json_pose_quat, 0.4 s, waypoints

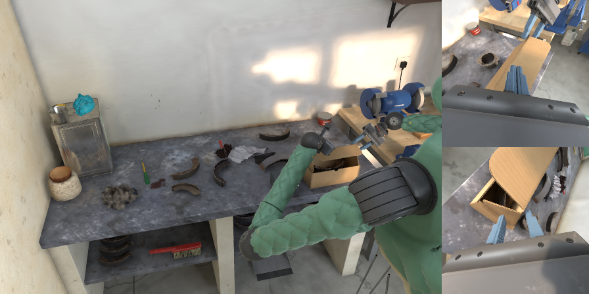R 730 -291 178, 30 65 -70, 50 51 69, 40. L 705 -102 251, 35 -78 -52, -93 -23 -28, 0. Base. Camera -414 845 1209, 78 -28 -57, -36 -93 -4
{"right": {"position": [0.730, -0.291, 0.178], "rotation": [0.039, 0.307, 0.869, 0.385], "gripper": 0.040}, "left": {"position": [0.705, -0.102, 0.251], "rotation": [0.193, 0.642, -0.589, 0.452], "gripper": 0.000}, "base": [0.000, 0.000, 0.000]}

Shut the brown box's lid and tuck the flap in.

{"right": {"position": [0.730, -0.292, 0.178], "rotation": [0.035, 0.307, 0.871, 0.381], "gripper": 0.039}, "left": {"position": [0.691, -0.122, 0.245], "rotation": [0.221, 0.727, -0.472, 0.448], "gripper": 0.005}}
